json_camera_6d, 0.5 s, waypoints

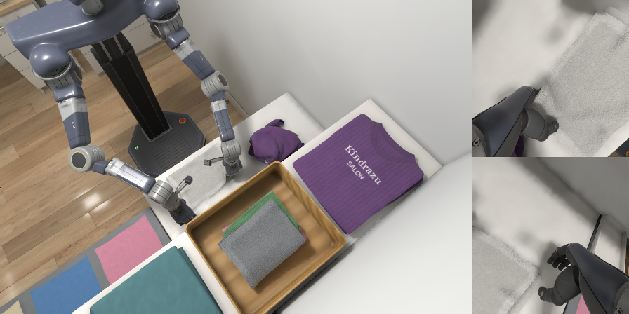R -211 215 1207, -16 6 99, 63 78 5, 50, tips 15 15 124, 21 79 125, 4 79 125, -12 80 122, -28 82 109. L -47 29 1333, -24 -23 94, -32 -90 -30, 15, tips 14 -32 125, 21 -62 125, 4 -62 126, -12 -61 122, -28 -62 109. Base. Camera 1286, 0 -37 -93
{"right": {"position": [-0.211, 0.215, 1.207], "rotation": [0.763, -0.625, 0.164, 0.626, 0.778, 0.053], "gripper": 0.050, "thumb": [0.015, 0.015, 0.124], "index": [0.021, 0.079, 0.125], "middle": [0.004, 0.079, 0.125], "ring": [-0.012, 0.080, 0.122], "little": [-0.028, 0.082, 0.109]}, "left": {"position": [-0.047, 0.029, 1.333], "rotation": [-0.915, 0.376, -0.145, -0.321, -0.898, -0.302], "gripper": 0.015, "thumb": [0.014, -0.032, 0.125], "index": [0.021, -0.062, 0.125], "middle": [0.004, -0.062, 0.126], "ring": [-0.012, -0.061, 0.122], "little": [-0.028, -0.062, 0.109]}, "base": [0.000, 0.000, 0.000]}

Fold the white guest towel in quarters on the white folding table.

{"right": {"position": [-0.211, 0.215, 1.208], "rotation": [0.763, -0.625, 0.165, 0.626, 0.778, 0.051], "gripper": 0.050, "thumb": [0.015, 0.014, 0.124], "index": [0.021, 0.079, 0.126], "middle": [0.004, 0.079, 0.125], "ring": [-0.012, 0.080, 0.122], "little": [-0.028, 0.082, 0.109]}, "left": {"position": [-0.044, 0.032, 1.329], "rotation": [-0.915, 0.375, -0.146, -0.320, -0.898, -0.301], "gripper": 0.029, "thumb": [0.015, -0.024, 0.125], "index": [0.021, -0.070, 0.125], "middle": [0.004, -0.070, 0.126], "ring": [-0.012, -0.070, 0.122], "little": [-0.028, -0.072, 0.109]}, "base": [0.000, 0.000, 0.000]}
